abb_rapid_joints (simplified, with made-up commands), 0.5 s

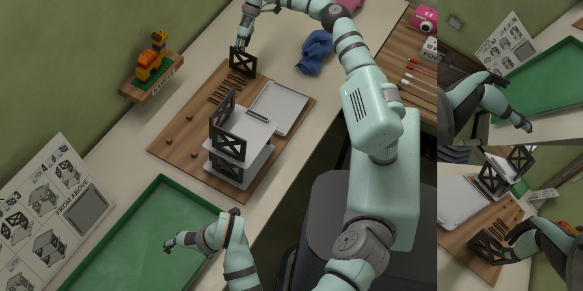R joints 69 88 -69 52 -70 101 54, 497 -539 147, 0 0 -100, 34 94 0, 14, tips 12 26 104, 18 52 105, 3 53 105. L joints 52 76 -13 125 106 -115 89, 483 284 245, 0 0 -100, -100 0 0, 81, tips 13 10 103, 18 -89 104, 3 -90 105. Torso joints 190. Base. Camera 308 810 1478, 11 -57 -82, -98 -21 1
T_ROB_R: MoveAbsJ [69.4,88.2,-68.8,52.2,-70.2,101.4,54.1], v10, fine, tool0;
T_ROB_R: g_MoveTo 14.3;
T_ROB_R: Set_thumb [12.4,25.6,104.2];
T_ROB_R: Set_index [17.5,52.4,105.3];
T_ROB_R: Set_middle [3.0,52.6,105.0];
T_ROB_L: MoveAbsJ [52.1,75.5,-13.0,125.5,105.9,-115.0,89.3], v10, fine, tool0;
T_ROB_L: g_MoveTo 80.6;
T_ROB_L: Set_thumb [12.7,10.3,103.3];
T_ROB_L: Set_index [17.8,-89.0,104.3];
T_ROB_L: Set_middle [3.5,-89.5,105.2];
Set_torso [190.4];
Set_base [0.0,0.0,0.0];

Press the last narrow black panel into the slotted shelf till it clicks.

T_ROB_R: MoveAbsJ [66.8,87.0,-68.4,52.0,-68.5,98.7,53.8], v50, fine, tool0;
T_ROB_R: g_MoveTo 14.6;
T_ROB_R: Set_thumb [12.7,26.2,104.3];
T_ROB_R: Set_index [17.5,52.5,105.3];
T_ROB_R: Set_middle [3.1,52.6,104.8];
Set_base [-0.1,0.2,0.0];
